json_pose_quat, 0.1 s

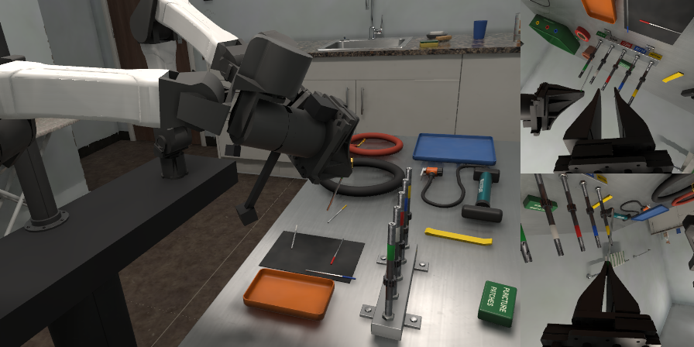R 588 78 205, 48 78 -40, -72 61 33, 2. L 488 153 177, 78 -38 -50, 4 83 -56, 20. Camera 773 -459 449, -47 79 -39, 87 48 -8
{"right": {"position": [0.588, 0.078, 0.205], "rotation": [0.422, -0.269, 0.792, 0.350], "gripper": 0.002}, "left": {"position": [0.488, 0.153, 0.177], "rotation": [0.420, -0.108, 0.859, -0.273], "gripper": 0.020}}

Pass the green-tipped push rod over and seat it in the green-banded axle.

{"right": {"position": [0.623, 0.051, 0.233], "rotation": [0.507, -0.278, 0.760, 0.298], "gripper": 0.000}, "left": {"position": [0.522, 0.159, 0.174], "rotation": [0.389, -0.126, 0.867, -0.285]}}
